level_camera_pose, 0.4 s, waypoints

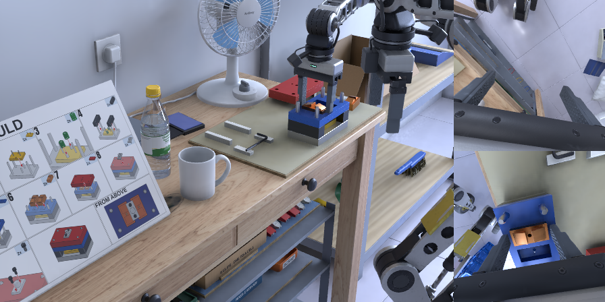R 223 658 1548, -1 100 0, -79 0 61, 68. L 275 471 1074, 0 100 0, 5 0 -100, 110. Base. Camera 754, 0 46 89, 100 0 0
R556665637499600500421500561068 L569618519500600500505500400110 B500500500

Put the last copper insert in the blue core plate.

R559656641499600500430500571078 L569618518
